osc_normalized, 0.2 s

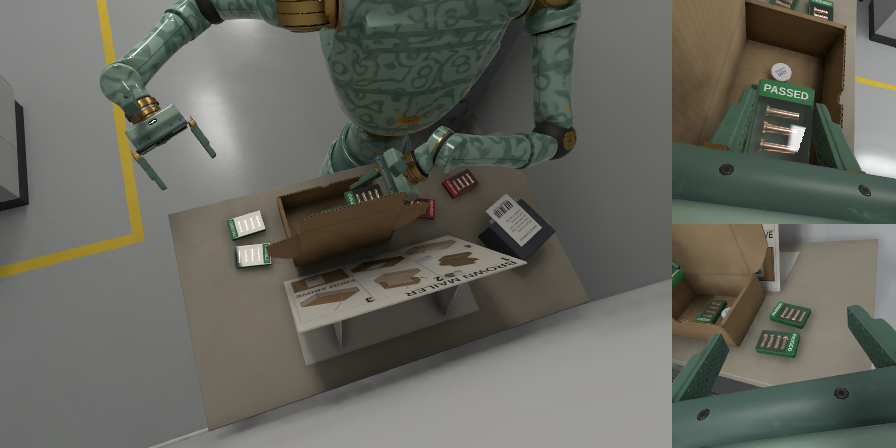R 246 -515 175, 79 48 -37, 52 -85 0, 110. L 342 -156 125, 12 -76 -64, -99 -15 0, 51. Base. Camera 705 -326 946, -35 12 -93, 16 98 6

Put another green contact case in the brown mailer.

[0.000, 0.000, 0.000, 0.000, 0.000, 0.000, -1.00, 0.008, -0.048, -0.039, 0.000, 0.000, 0.000, 0.25, 0.000, 0.000, 0.000]
